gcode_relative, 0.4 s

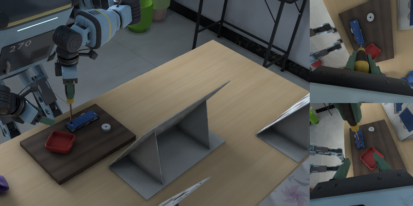R 455 -176 925, -1 70 -71, 100 1 0, 70. L 453 -66 976, 0 0 -100, 85 -52 0, 29. Base. Camera 1439 -730 1895, -52 58 -63, 70 71 8

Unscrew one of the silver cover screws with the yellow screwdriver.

T2 G91 G1 X1.8 Y-0.5 Z1.2 A0.0 B-0.3 C-46.6 S0.0
